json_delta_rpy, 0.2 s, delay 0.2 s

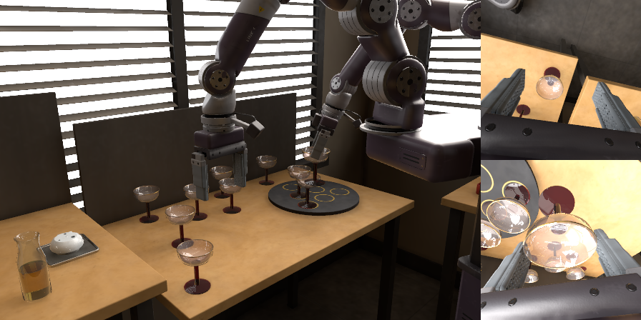R 446 154 250, 16 31 -94, -87 50 1, 88. L 99 576 305, 0 -1 -100, -41 91 -1, 94. Base. Camera -666 801 597, 91 -32 -28, -34 -94 -2

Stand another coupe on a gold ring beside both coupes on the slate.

{"right": {"position": {"x": 36.3, "y": -30.7, "z": 11.1}, "rotation": {"roll": 0.1, "pitch": 0.2, "yaw": 1.9}, "grip": 0.80}}
